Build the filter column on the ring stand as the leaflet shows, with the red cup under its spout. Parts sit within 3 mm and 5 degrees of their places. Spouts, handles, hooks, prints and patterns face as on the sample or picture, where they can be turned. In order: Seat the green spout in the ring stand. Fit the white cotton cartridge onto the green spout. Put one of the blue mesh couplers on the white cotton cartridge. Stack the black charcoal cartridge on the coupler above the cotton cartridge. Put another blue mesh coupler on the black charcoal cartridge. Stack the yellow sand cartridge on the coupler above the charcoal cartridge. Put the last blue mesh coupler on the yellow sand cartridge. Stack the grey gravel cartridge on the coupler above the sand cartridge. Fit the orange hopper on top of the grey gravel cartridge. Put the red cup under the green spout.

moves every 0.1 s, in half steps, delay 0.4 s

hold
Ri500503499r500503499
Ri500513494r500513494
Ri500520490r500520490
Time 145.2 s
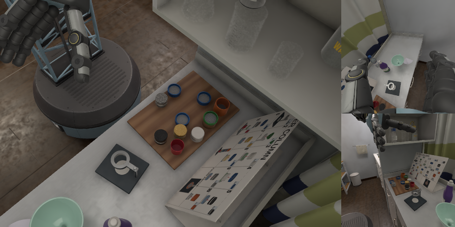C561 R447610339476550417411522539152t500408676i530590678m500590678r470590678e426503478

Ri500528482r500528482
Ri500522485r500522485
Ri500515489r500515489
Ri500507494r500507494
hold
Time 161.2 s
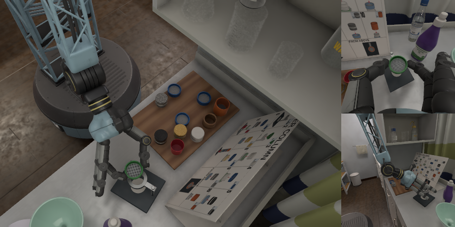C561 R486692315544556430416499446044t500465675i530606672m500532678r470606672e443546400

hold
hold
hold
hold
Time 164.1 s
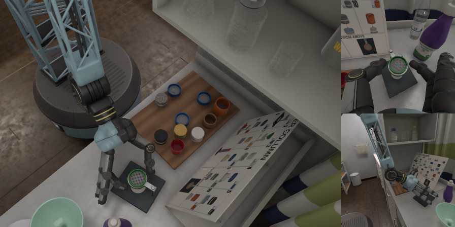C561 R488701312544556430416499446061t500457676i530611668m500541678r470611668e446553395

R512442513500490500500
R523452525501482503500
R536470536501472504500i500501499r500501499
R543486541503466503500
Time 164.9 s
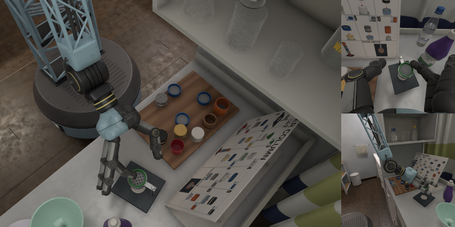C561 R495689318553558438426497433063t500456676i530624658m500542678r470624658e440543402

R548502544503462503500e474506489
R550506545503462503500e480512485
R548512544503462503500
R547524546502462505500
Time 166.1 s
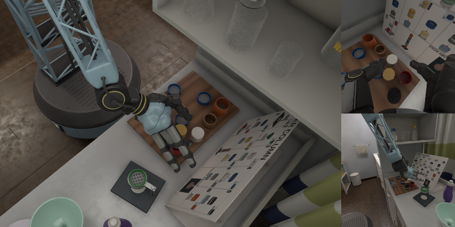C561 R525698348575566495496498400063t500456676i530623659m500542678r470623659e436552393

R502502501
R500500500
hold
hold
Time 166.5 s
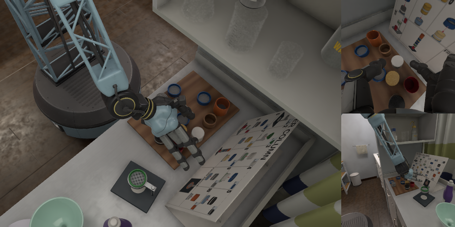C561 R529705352574567504507499400063t500456676i530623659m500542678r470622659e441557391

hold
R508504501t500503500i500502498m500497500r500502498
R515512501t500505500m500495500
R522524504500498500500
R525534502t500505500m500495500r500503497
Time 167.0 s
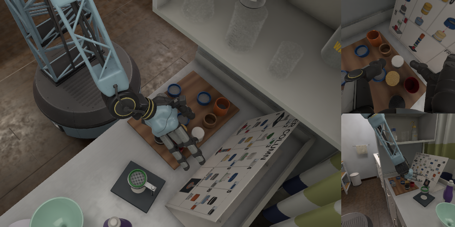C561 R529705352574567504506499400063t500456676i530623659m500542678r470622659e441557391

R516540502t500505500m500495500
R506540500t500505500m500495500e499532478
R500528500t500505500m500495500
R500516500t500505500m500495500
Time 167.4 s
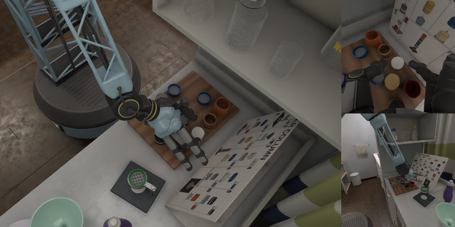C561 R532707352574567504507499400058t500458676i530622659m500539678r470622660e443560390

Rt500505500m500496500
Rt500505500m500496500
Rt500502499m500496499
Rt500508498i500499500m500486496r500501499
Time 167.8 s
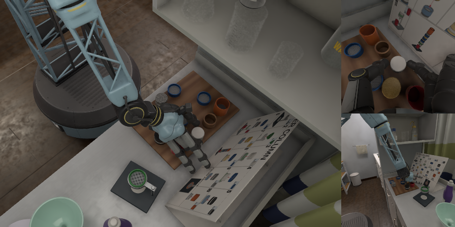C561 R535715353574567505507499400047t500463676i530622660m500534678r470621660e445567386

R500490500t500513496i500496503m500477493r500497503
R498476499t500516495i500493506m500475491r500493505
R498454499500502500500t500517495i500494505m500476492r500492506
R495436496500504500500i500495503r500492506
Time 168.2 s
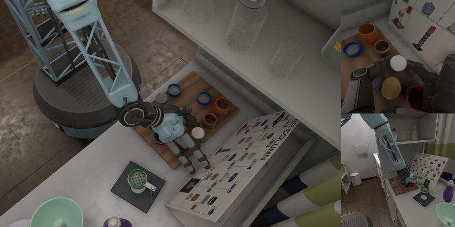C561 R535716353574567505507499400040t500467676i530622660m500531678r470621660e445567385

R487416489500508500500t500517495i500496503r500492505
R477408481500514500500i500498502r500493505
R464416470500522500500e464432542
R454436461500530500500r500495503
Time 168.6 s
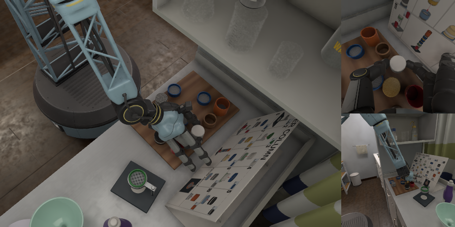C561 R534711352574567504507499400037t500468675i530614666m500528677r470614666e444563388

R448462456500534500500i500498501r500500499
R446484456500536500500i500496502r500502499
R446498456500536500500i500496503r500499500
R444502453500536500500i500495502r500496502
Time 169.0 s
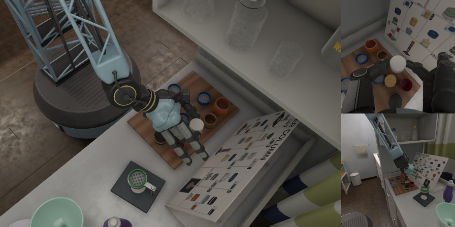C561 R529692348574567496495499400037t500468675i530608670m500528677r470607671e439548397

R446504454500536500500i500497502r500500499
R448504454499538502500i500500499r500506496
R448504454499538502500i500498501
R446504454497536501500
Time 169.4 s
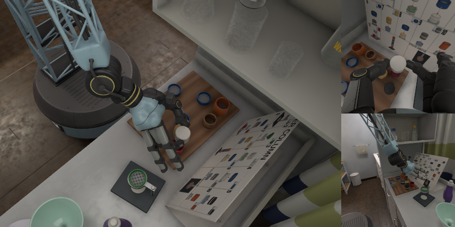C561 R519687339571567479472499404037t500468675i530605672m500528677r470607671e433542401

R446504454497536501500i500496502
R448504454500536500500
R454502456500536500500e542502513
R459504460499532502500i500497501e549504513
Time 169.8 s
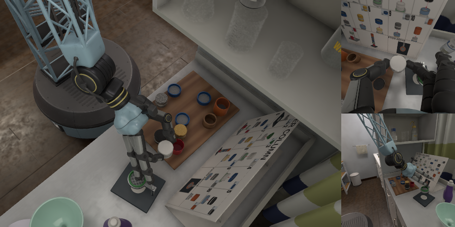C561 R505688327561567458444499417037t500468675i530602673m500528677r470602674e435540403

R470510470497524501500
R478516479497516501500
R489520488499510502500i500498501
R498516495
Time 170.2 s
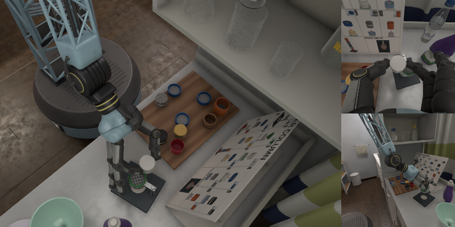C561 R495689318550567445426500433037t500468675i530599675m500528677r470603674e441540405

hold
hold
R499500502
hold
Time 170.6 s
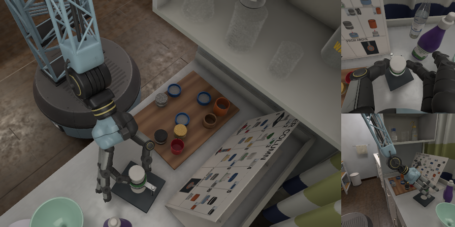C561 R488692312540567437416499446037t500468675i530596676m500528677r470603674e447543405

hold
R500504500
R500508500
R500510500
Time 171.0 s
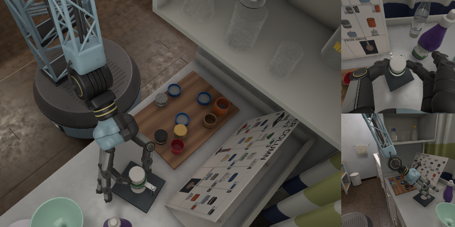C561 R488693312539567437416499446037t500468675i530595677m500528677r470603674e448543404

R500510500
R500510500
R500510500
R500510500
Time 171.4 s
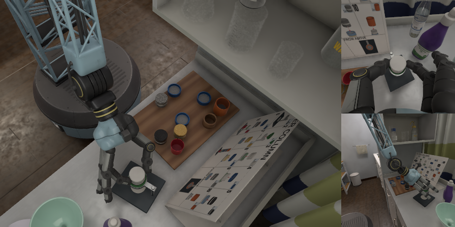C561 R488694312539567437416499446037t500468675i530595677m500528677r470603674e449544404

R500510500
R500514500
R500516500
R500500500500500500500
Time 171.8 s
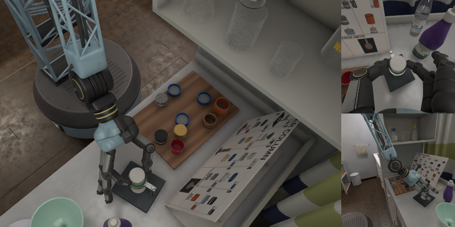C561 R488696312539567437416498446037t500468675i530595677m500528677r470603674e449545403

hold
hold
hold
hold
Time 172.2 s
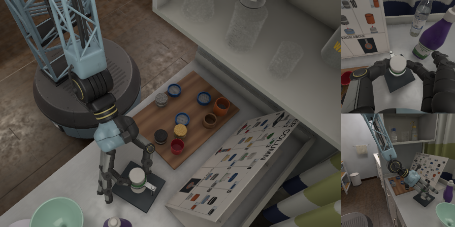C561 R488696312540566437416499446037t500468675i530595677m500529677r470603674e449546402

hold
R500502500t500515496m500478493
Rt500507499m500490498r500502499
Rt500499500m500500501r500501500
Rm500501500
R500500500
Rt500499499m500500499r500499500
Rt500498500i500505497m500502500r500504498
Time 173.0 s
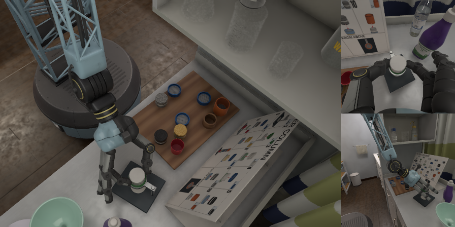C561 R488696312540566437416498446037t500468675i530595677m500529677r470602674e449546402

R500498500t500494500i500510495m500506500r500507496
Rt500490500i500517491m500511500r500514490
Ri500519488
Ri500516489r500506495
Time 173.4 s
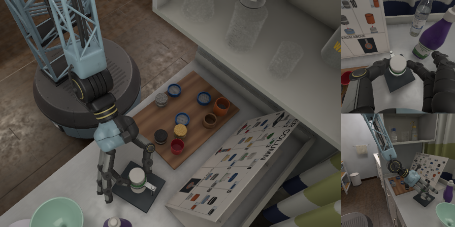C561 R488696312540566437416499446041t500466675i530595677m500531678r470603674e449546402

Ri500512491r500514489
Ri500509493
R495496507r500512490
R490492518r500505496
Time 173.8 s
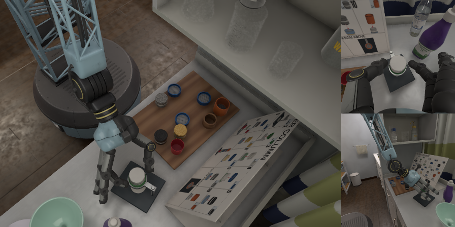C561 R488696312540566437416499446058t500459675i530610668m500540678r470611668e449546403

R482486534i500501499r500504496
R478480550i500501499
R478472569r500502498
R483468585502498501500i500502498
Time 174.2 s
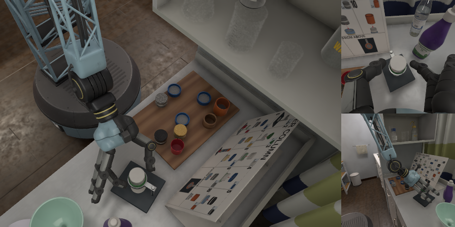C561 R488696312540567437416499446062t500456675i530623658m500542678r470621660e449545403

R497466594
R509464594501496498500e507454560
R517466591
R518470583503498499500
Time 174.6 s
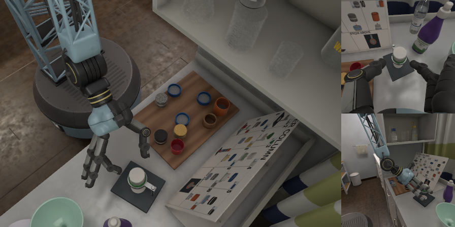C561 R483692323539566436416498446063t500456675i530623659m500542678r470624657e447539409

R515476567
R512482551500498500500
R508490532
R505494517
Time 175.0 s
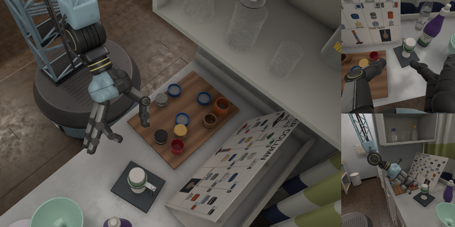C561 R484684343541566437417499445063t500456675i530623659m500542678r470625657e448528421

hold
hold
hold
hold
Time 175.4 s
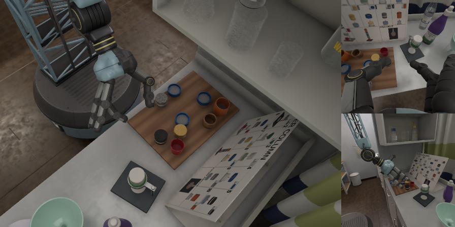C561 R486680355542566438417499444063t500456675i530623659m500542678r470625657e448523429

R502502501
R506504502501498498500
R511508504e498506487
R513512505e500510483
R517516506499500497500e501514479
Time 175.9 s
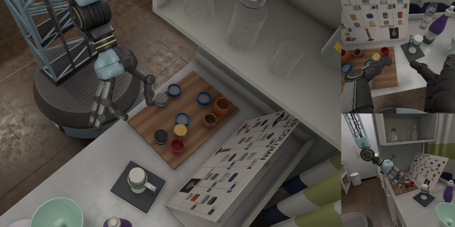C561 R487680356542566438417500444063t500456675i530623659m500542678r470625657e448523430

R522520510e500518475
R524522510499500497500e500520470
R526524511499502496500e497522465
R527526514499502496500e497526461
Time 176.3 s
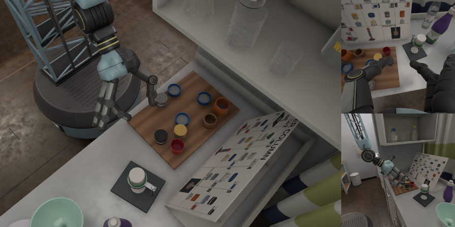C561 R489682356543566439418501443063t500456675i530623659m500542678r470625657e448524427

R528526516498502495500e496530458
R530528517498502495500e492534455
R529528519499504496500e489536454
R529526519499504496500e487538453
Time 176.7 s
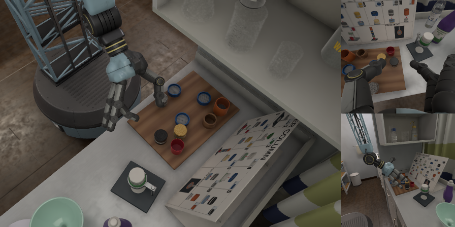C561 R495687359544565438417502444063t500456675i530623659m500542678r470625657e448529421

R527524520499506496500e484540450
R524524521499508497500e480544448
R524522523501508498500e475546449
R522518522501508498500e473546450
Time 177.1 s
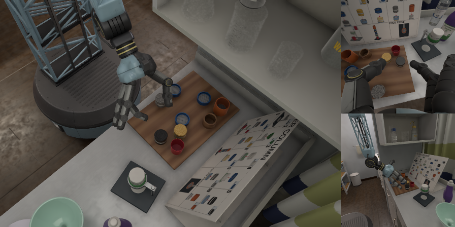C561 R501693363544563436416504446063t500456675i530623659m500542678r470625657e447536412

R520514522501510498500e471548450
R515512522503510499500e468550451
R513510524504510501500e463548453
R509506522504512501500e461550454
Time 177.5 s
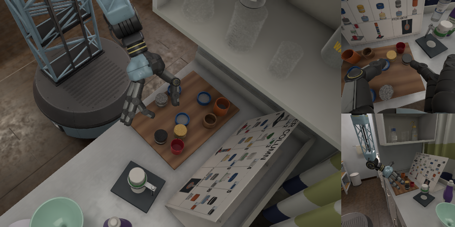C561 R506698367541562433413505451063t500456675i530623659m500542678r470625657e443545401

R508502520506512502500e460550458
R506496519505510504500e460548463
R503494520507510505500e459546466
R502492520507510505500e458548468
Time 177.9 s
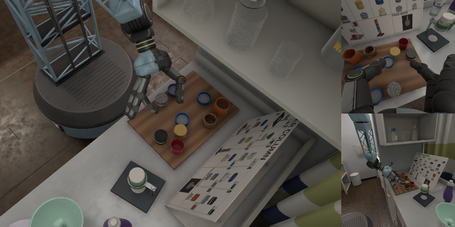C561 R509701373535564431409505459063t500456675i530623659m500542678r470625657e437555391

R498490518507510505500e459546471
R497488516508508503500e460540475
R497486516509508503500e462538480
R493486513509508505500e464536481
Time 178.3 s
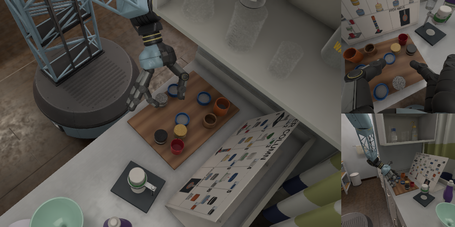C561 R510700377526568432406504467063t500456675i530623659m500542678r470625657e428565383

R494486511507506505500e467534484
R494486511507504505500e470530488
R492488510505504504500e474524489
R495490509506502502500e479518493
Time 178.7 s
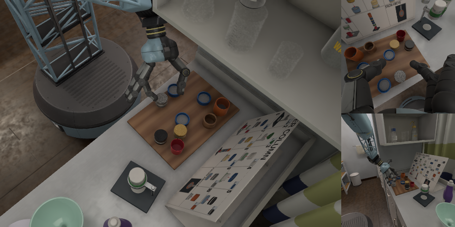C561 R509698380520573434404503473063t500456675i530623659m500542678r470625657e420574377

R496490505506502502500e481516493
R497492503e487514495
R497496503502502501500e492510497
Re496506499
